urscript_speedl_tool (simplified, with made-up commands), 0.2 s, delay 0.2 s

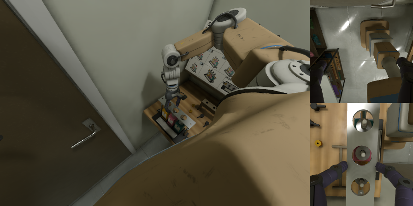R 109 557 354, 15 97 -19, -77 -1 -64, 47, tips 0 -32 145, 0 32 146. L -380 221 22, 12 98 -14, 77 0 64, 126, tips 0 75 146, 0 -74 147. Base. Head -40 55. Camera 1585, 0 82 57, 100 0 0

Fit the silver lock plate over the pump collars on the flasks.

right: speedl(in_tool([-0.014, 0.000, 0.058, -0.01, -0.02, 0.00]), a=5)
right: rq_move(190)
right: set_thumb([0.000, 0.000, 0.000])
right: set_index([0.000, 0.000, 0.000])
left: speedl(in_tool([0.000, 0.000, 0.000, 0.00, 0.00, 0.00]), a=5)
left: rq_move(0)
left: set_thumb([0.000, 0.000, 0.000])
left: set_index([0.000, 0.000, 0.000])
set_base([0.000, 0.000, 0.00])
set_head([0.00, 0.00])
